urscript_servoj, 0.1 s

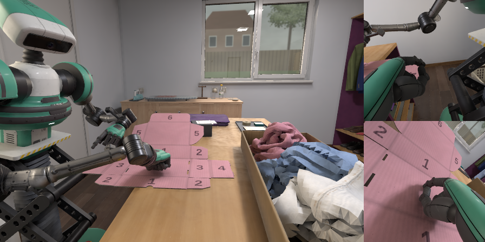R joints 45 31 -38 88 87 -64 -56, 534 -52 793, 6 29 -96, 17 94 30, 0, tips 33 78 95, 29 107 122, 5 41 64, -10 37 59, -22 37 55. L joints -5 45 -8 132 100 -76 -36, 244 84 833, -44 -42 -79, -27 91 -33, 0, tips 33 -78 94, 29 -109 121, 5 -40 64, -10 -38 59, -22 -38 55. Torso joints 202. Base. Camera 709 -684 1131, -13 97 -21, 99 13 -1
servoj([0.7825, 0.5471, -0.6568, 1.5275, 1.5166, -1.1256, -0.9832]) # right
rq_move(255) # right
set_thumb([0.033, 0.078, 0.095]) # right
set_index([0.029, 0.107, 0.122]) # right
set_middle([0.005, 0.041, 0.064]) # right
set_ring([-0.010, 0.037, 0.059]) # right
set_little([-0.022, 0.037, 0.055]) # right
servoj([-0.0959, 0.7876, -0.1342, 2.3006, 1.7529, -1.3279, -0.6300]) # left
rq_move(255) # left
set_thumb([0.033, -0.078, 0.094]) # left
set_index([0.029, -0.109, 0.121]) # left
set_middle([0.005, -0.040, 0.064]) # left
set_ring([-0.010, -0.038, 0.059]) # left
set_little([-0.022, -0.038, 0.055]) # left
set_torso([0.202])
set_base([0.000, 0.000, 0.0000])

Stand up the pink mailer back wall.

servoj([0.7866, 0.5474, -0.6698, 1.5190, 1.4990, -1.1323, -0.9806]) # right
set_index([0.028, 0.096, 0.125]) # right
set_middle([0.005, 0.040, 0.065]) # right
set_little([-0.021, 0.037, 0.055]) # right
servoj([0.2611, 0.6629, -0.4143, 2.2946, 1.4805, -1.4474, -0.5034]) # left
set_index([0.028, -0.109, 0.122]) # left
set_middle([0.005, -0.041, 0.064]) # left
set_little([-0.022, -0.037, 0.055]) # left
set_base([0.000, 0.000, 0.0002])
